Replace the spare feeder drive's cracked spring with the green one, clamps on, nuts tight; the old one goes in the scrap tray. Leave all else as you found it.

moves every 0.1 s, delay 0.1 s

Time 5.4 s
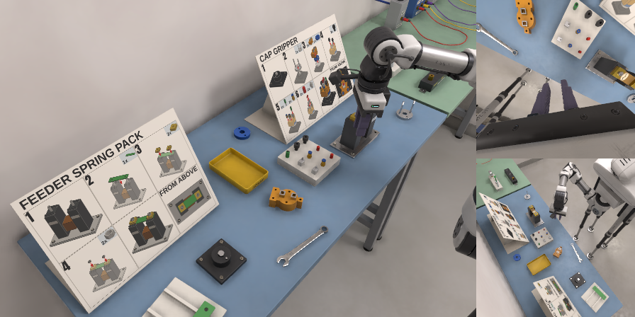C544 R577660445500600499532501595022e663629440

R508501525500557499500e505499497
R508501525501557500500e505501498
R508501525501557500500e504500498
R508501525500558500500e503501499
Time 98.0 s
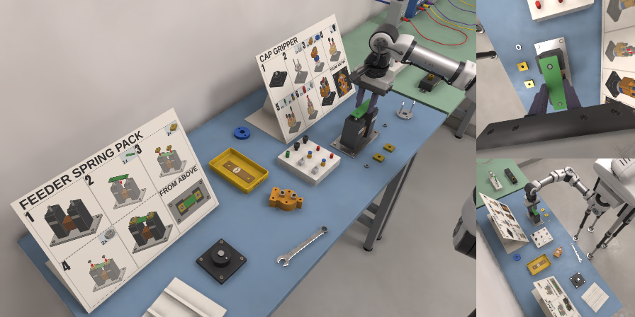C544 R597683495500600500427500569029e668644444

hold
R500505500
R500510500
R500513500
R500511500
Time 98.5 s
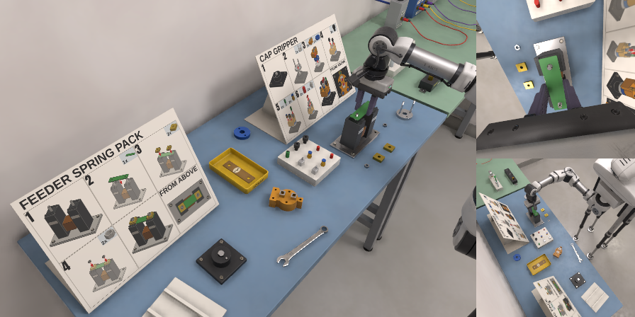C544 R597686495500600500427500569029e669646444

R500507499
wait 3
R500501500500500500514
R500501500500500500513
hold
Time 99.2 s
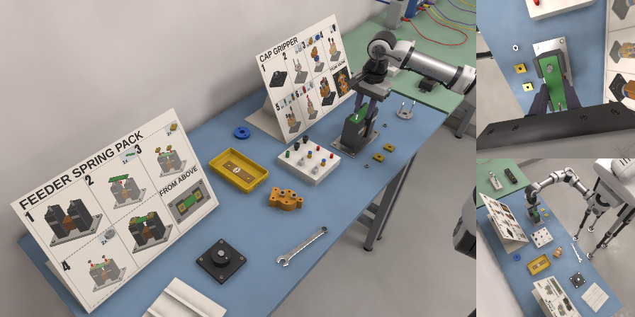C544 R597688494500600500427500569029e669647444

hold
hold
hold
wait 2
R500492500
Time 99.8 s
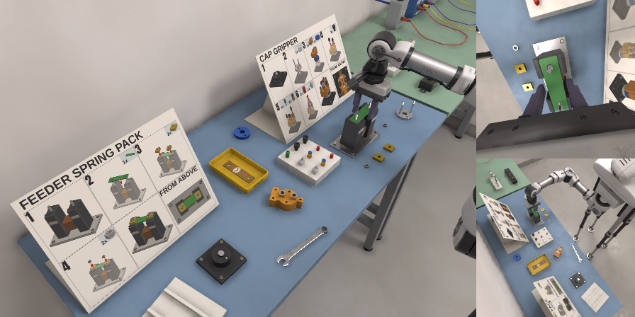C544 R597688494500600500427500569042e669647444

R500484500
R500477500
R502476498
R507479489
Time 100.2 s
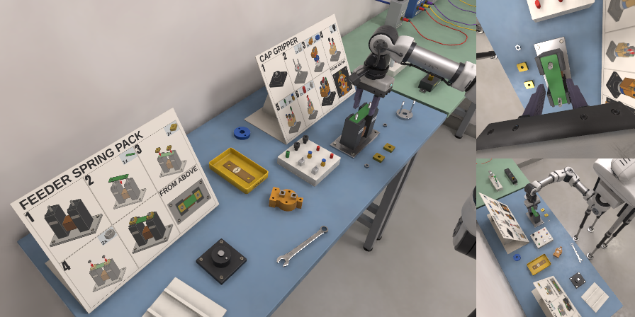C544 R597681494500600500427500569042e668643443

R514485477
R521498465
R525511459
R524528461
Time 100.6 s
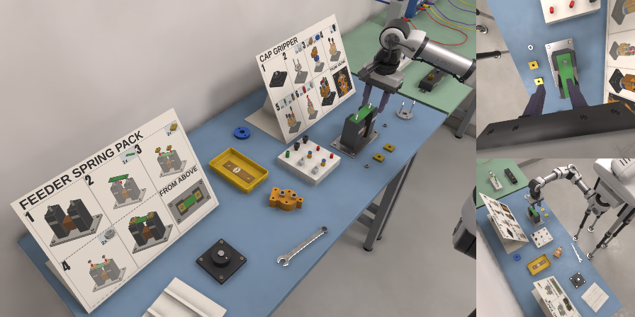C544 R604678482500600501427499569042e679642436

R519540468
R512550479
R507552487
R503544494
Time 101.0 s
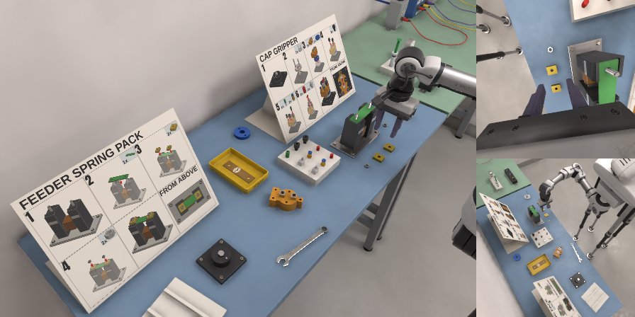C544 R609694473500600500427500569042e689652431

R501531498
R500516500
hold
hold
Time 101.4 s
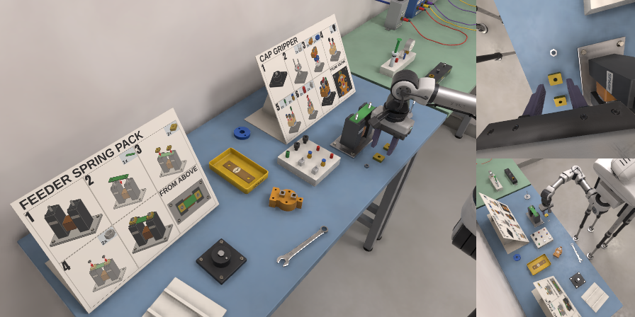C544 R610705472500600500427500569042e690656431

hold
R500509500
R501517500
R500521500
R500517500
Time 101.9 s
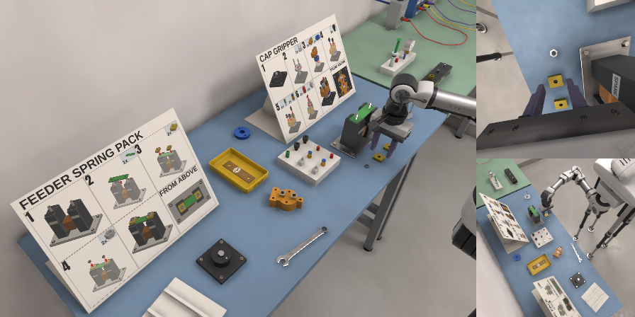C544 R610709472500600500427500569042e690659431

R500510500
hold
hold
R500500500
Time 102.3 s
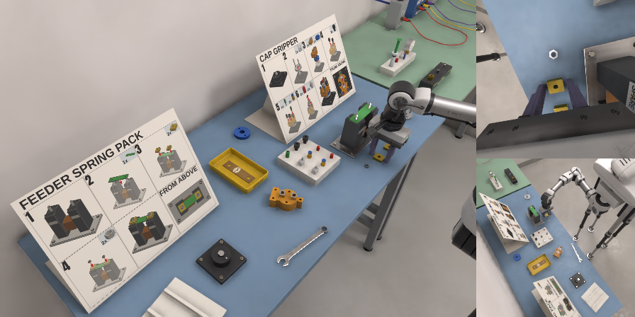C544 R610713472500600500427500569042e690660431

hold
R500500500500500500460
R500500500500500500460
R500500500500500500460
hold
R500500500500500500462
hold
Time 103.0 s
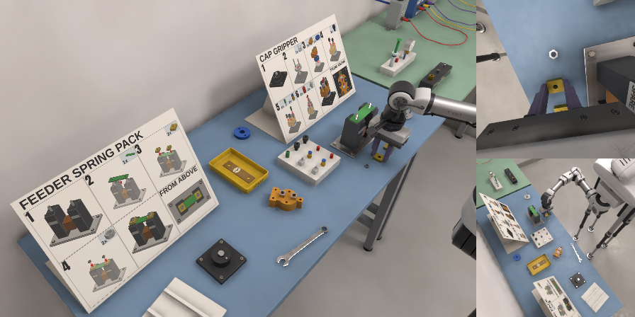C544 R610713472500600500427500569029e691660431

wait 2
R500493500
R500484500
R499470501
R498460501
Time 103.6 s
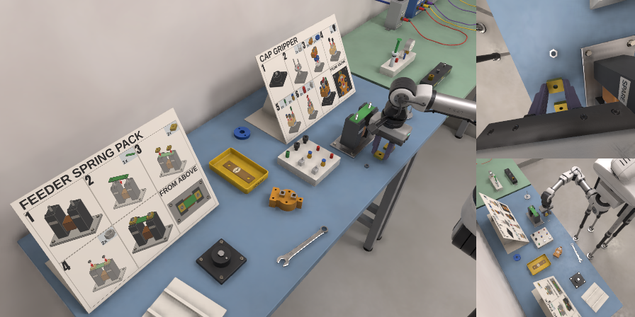C544 R610707472500600500427500569029e690657431

R495453504
R491451506
R485451511
R480454515
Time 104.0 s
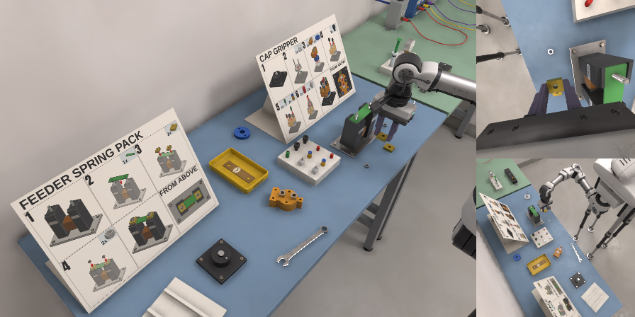C544 R607687475500600500427500569029e685647433

R473462521
R468470525
R467483524
R472493521
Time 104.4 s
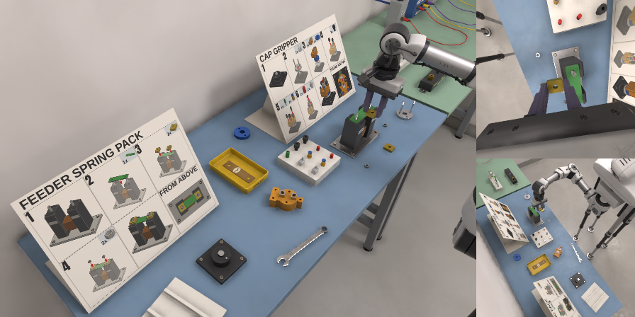C544 R593674484500600499427500569029e671640441

R482505514
R491511507
R497510502
hold
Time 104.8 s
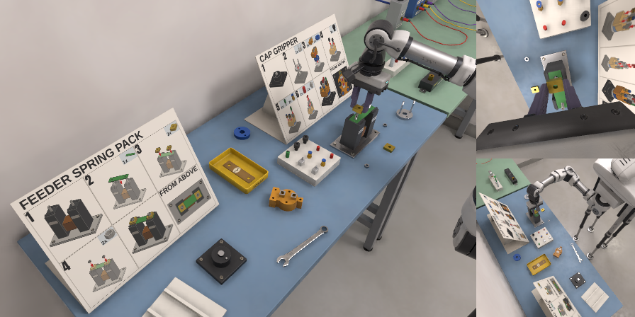C544 R590677487500600500427500569029e666641444

R500501500
hold
hold
R501503500
R501506500
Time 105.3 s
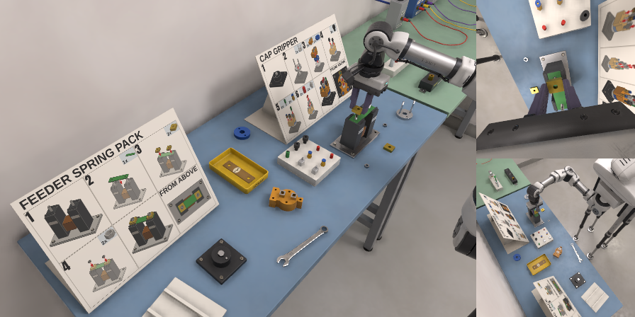C544 R590678487500600500427500569029e666641444

R501507500
R500506500
R500504500
hold
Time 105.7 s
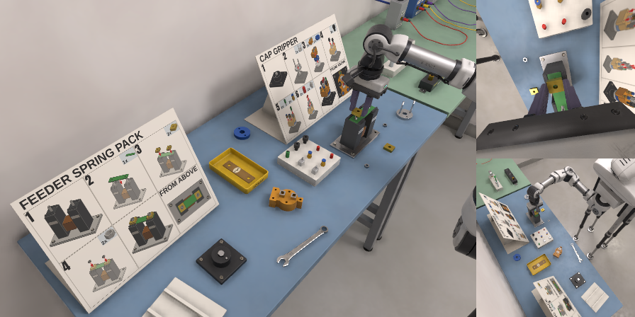C544 R590681487500600500427500569029e666642444

hold
hold
R500504500
R500508500
R500511500
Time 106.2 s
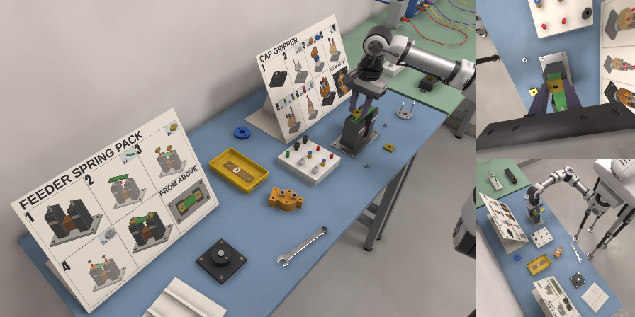C544 R590682487500600500427500569029e667643444

R500510500
hold
R500502500
hold
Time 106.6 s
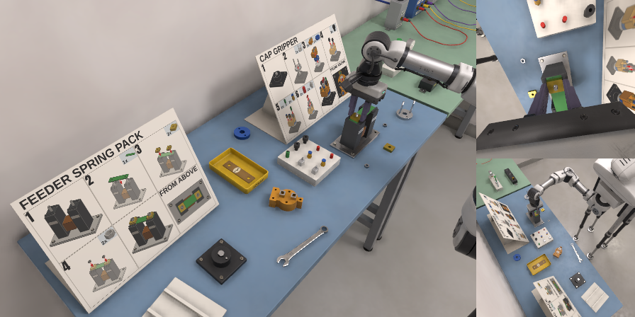C544 R590684487500600500427500569029e667644444

hold
R500502500500500500515
R500502500500500500513
hold
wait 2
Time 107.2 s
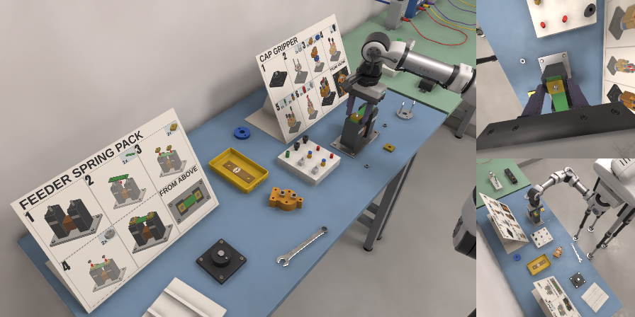C544 R590685487500600500427500569043e667645444

hold
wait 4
R500492500
R501484500
R505477499
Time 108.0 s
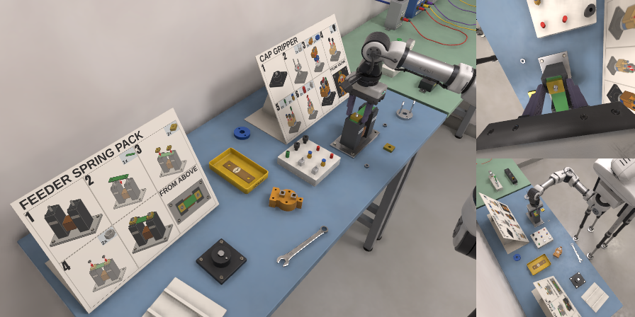C544 R590683487500600500427500569042e667643444

R512477499
R526484497
R541494496
R551507494
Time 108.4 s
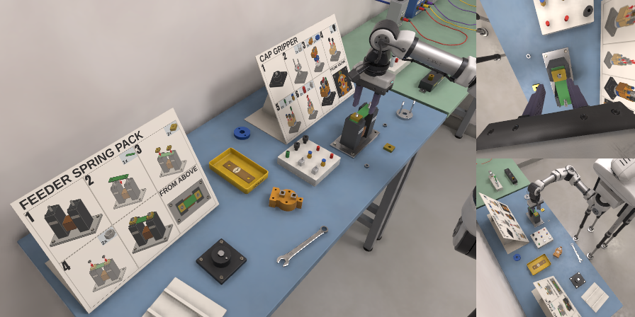C544 R597676486500600500427500569042e673641440

R551517494e540508474
R544530495e535501472
R535540496e529507477
R524549497e521516486
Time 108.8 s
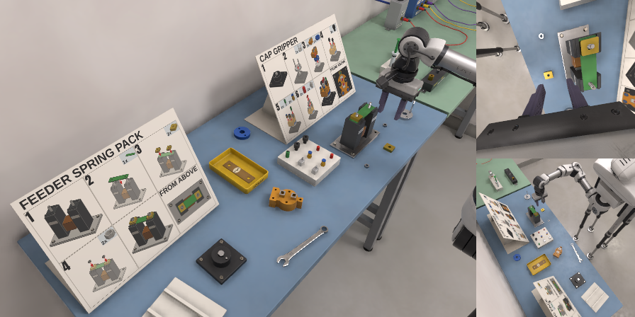C544 R616684484500600500427500569042e688644429

R514551498e515525494
R507543499e508519498
R503530500e504514500
R501515500e501507501
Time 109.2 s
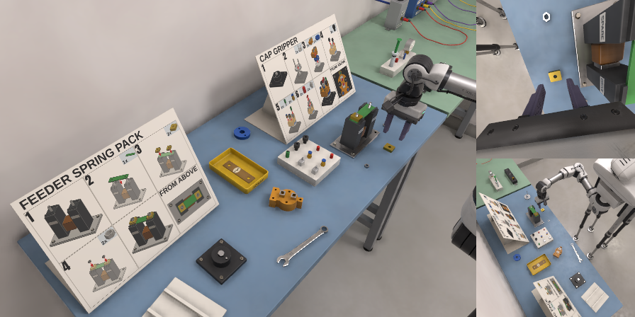C544 R622702483500600500427500569042e692651428

hold
hold
R500500500
hold
R500505500
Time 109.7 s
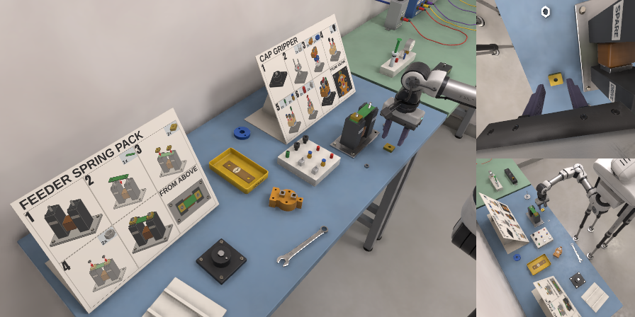C544 R622705483500600500427500569042e692652428

R500513501
R500519501
R499519500500499500500
R500514499
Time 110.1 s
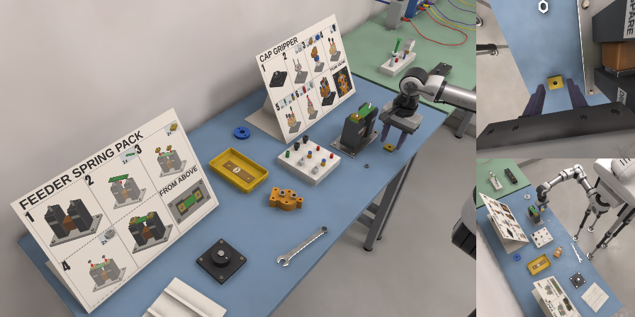C544 R622711484500600500427500569042e693655428

R500507500
hold
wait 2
R500500500500500500460
R500500500500500500460
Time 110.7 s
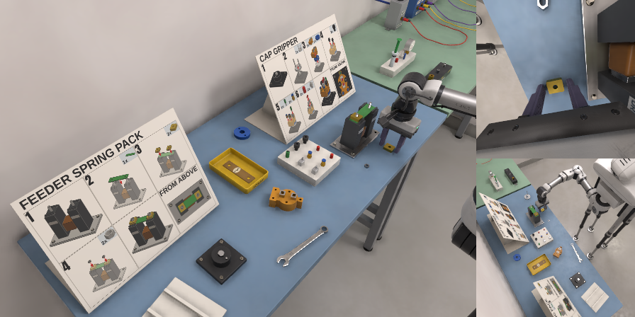C544 R622713484500600500427500568042e693656428

R500500500500500500460
R500500500500500500467
hold
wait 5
R500492500
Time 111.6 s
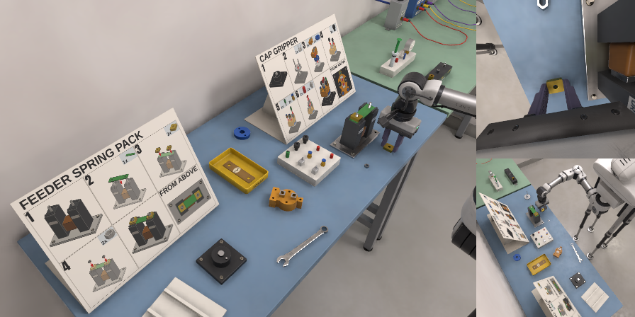C544 R622713484500600500427500568029e693656428

R500483500
R499470501
R498461502
R495453504
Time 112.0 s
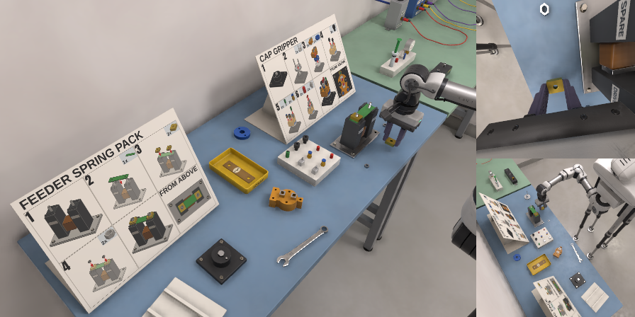C544 R621702484500600500427500568029e692651428

R492450508
R487451513
R482455519
R475463525500501500500
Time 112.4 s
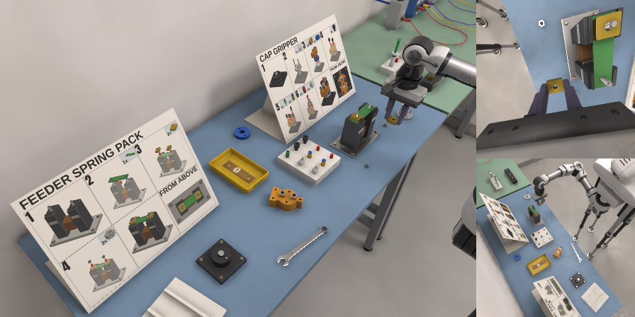C544 R617683489500600500427500568029e684642432

R471471529
R471482529
R475493525
R484505517
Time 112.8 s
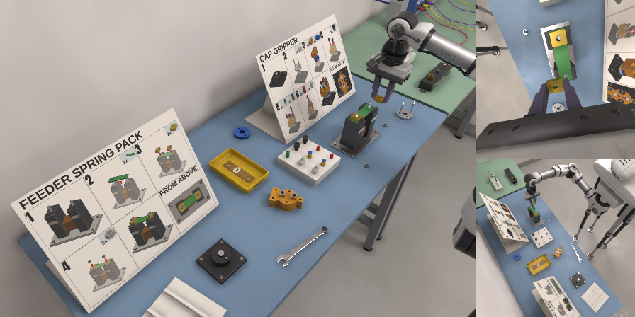C544 R605675500500600499427500569029e670638441

R493512509
R498511503
hold
hold
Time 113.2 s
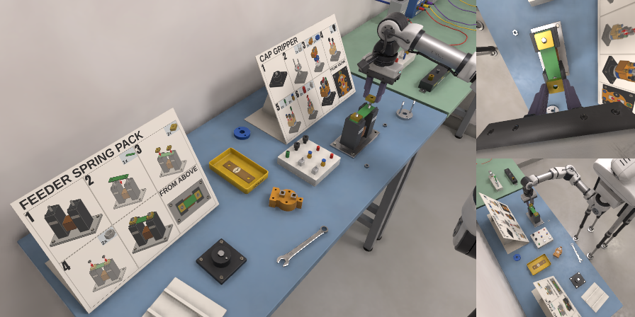C544 R603678502500600500427500569029e668639442

hold
R501503499
R501505499
R501507499
R500506500
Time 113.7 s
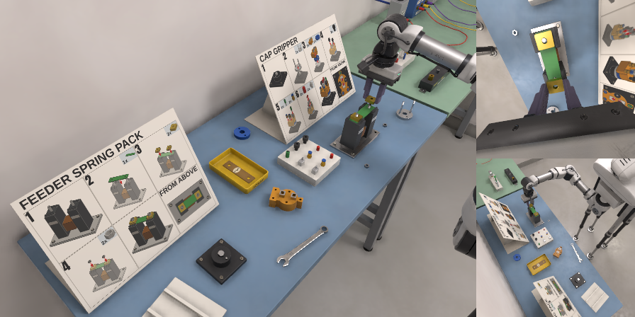C544 R604680502500600500428500569029e669640442

hold
hold
hold
R500504500
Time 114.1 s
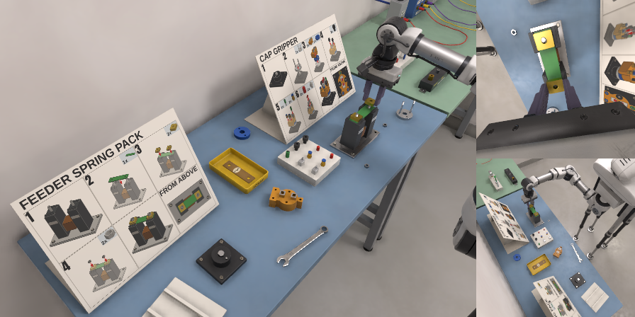C544 R604681502500600500428500569029e669641442

R500509500
R500511500
R500510500
R500506499
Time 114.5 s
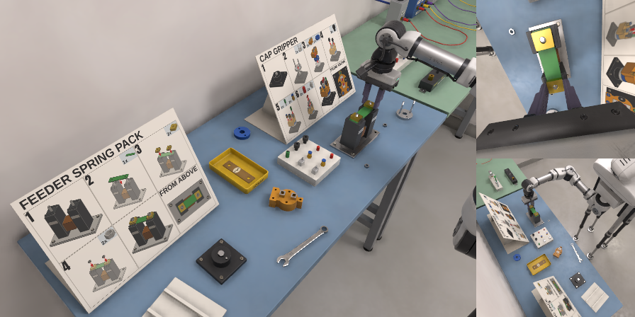C544 R604685502500600500428500569029e670642442

hold
hold
R500502500
hold
R500502500500500500515
R500502500500500500513
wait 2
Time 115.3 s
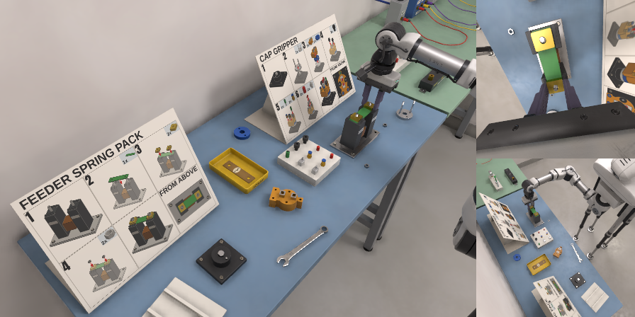C544 R604685502500600500428500569040e670643442

hold
hold
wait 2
R500492500
R500485499
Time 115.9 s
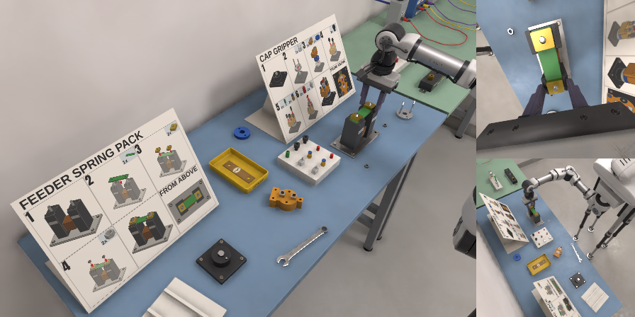C544 R604685502500600500428500569042e670642442

R499479496500499500500
R499479491500497500500
R498483478500491500500
R496490464500485499500
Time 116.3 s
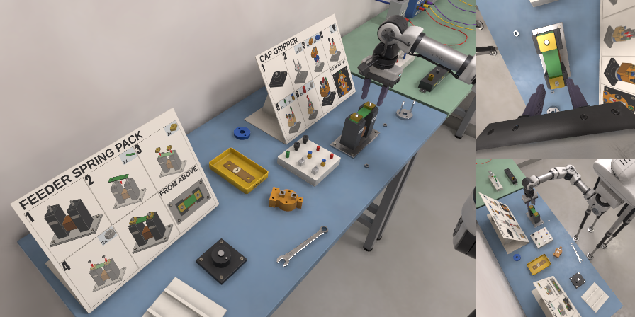C544 R603677498500600500424500565042e670639441

R494498453500480500500
R494506449500477500500
R494515449499476500500
R494523452499475500500
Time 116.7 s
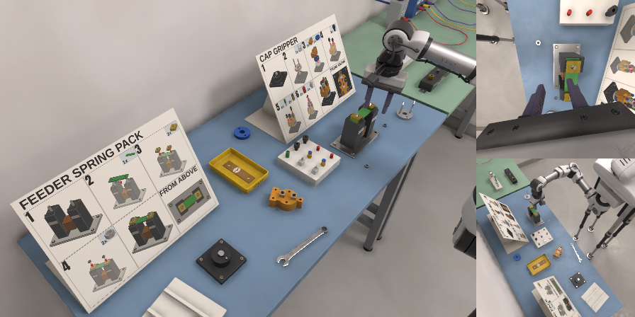C544 R601677481500600501410500543042e678640436

R495533460499475500500
R497542468499475500500
R498547478499478500500
R498547486500481500500
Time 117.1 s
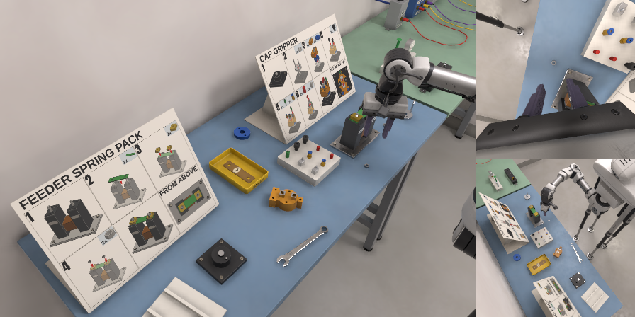C544 R599691466500600500401500510042e683650436

R498538493500488500500
R499527498500494500500
R500514500
hold
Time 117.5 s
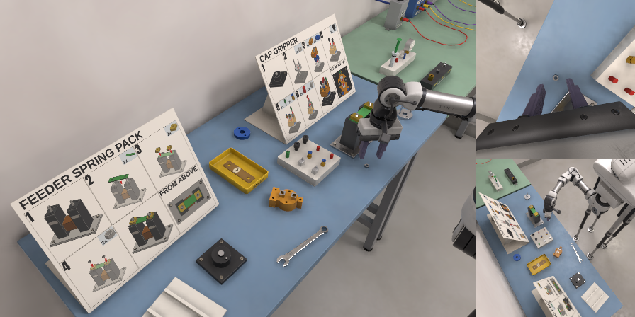C544 R598706463500600500400500495042e684657437

hold
hold
R500509500500500500482
R500517499
R500521499
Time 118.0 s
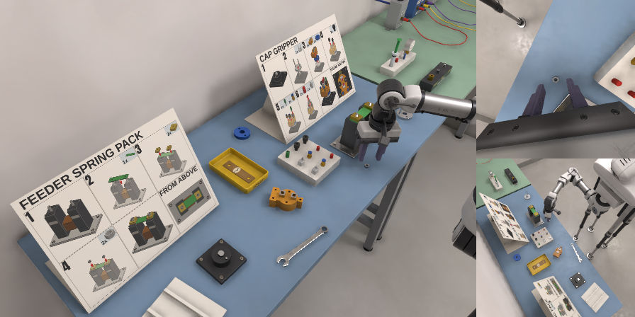C544 R599708463500600500400500495042e684659437

R500517500
R500510500
hold
hold
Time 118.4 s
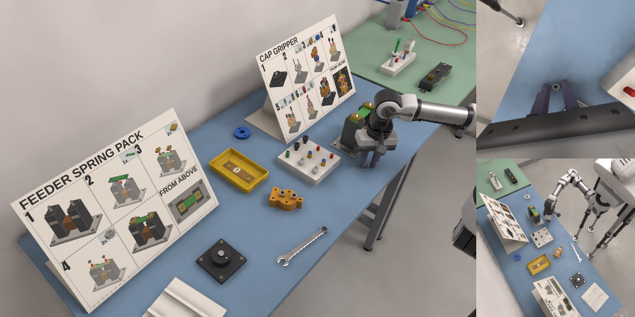C544 R599714463500600500400500495024e685661437

hold
hold
R500500500500500500475
hold
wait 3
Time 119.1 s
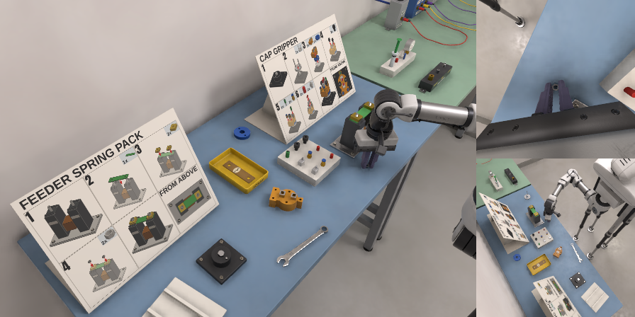C544 R599714463500600500400500495012e685661437

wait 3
R500492500
R500483500500499500500
R500471501500494500500
R499462503500488500500
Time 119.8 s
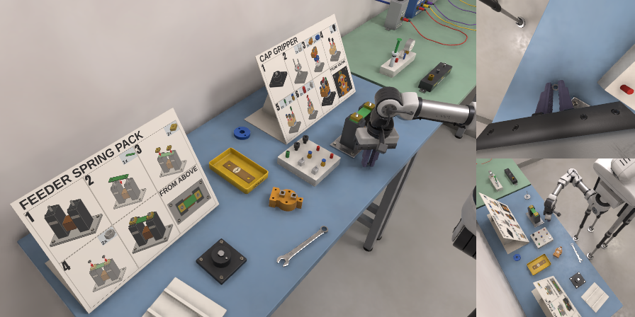C544 R599707463500600500400500492012e684658436

R498454507500481500500e492476501
R496450511500476500500e490465499
R493450517500473500500e484465502
R490454524500472500500e479476508
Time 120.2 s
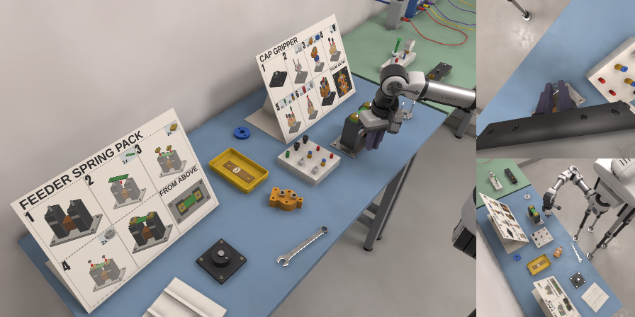C544 R598690466500600500406500467012e680646437

R487462533500472500500
R485471539500474500500
R486483539501478500500
R488494533501484500500
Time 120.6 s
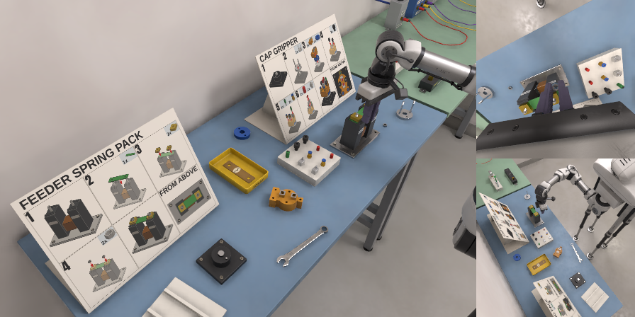C544 R592675481500600499427499432012e669643443

R493506521501491500500
R496512511501496499500
R499511504
hold
